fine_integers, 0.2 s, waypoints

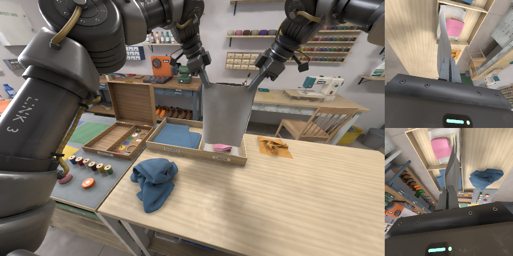R 655 -85 1304, 24 37 -90, -97 0 -26, 3. L 656 84 1304, 23 -38 -89, 97 -1 26, 3. Base. Camera 121 20 1452, 81 19 -56, 23 -97 0
65530,-8525,130352,-19456,18545,1162,278,65623,8380,130430,19556,18405,-1261,259,0,0,0

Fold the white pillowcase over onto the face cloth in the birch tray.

67229,-8522,129132,-19486,18649,1286,0,67338,8451,129208,19605,18497,-1387,19,47,0,-4
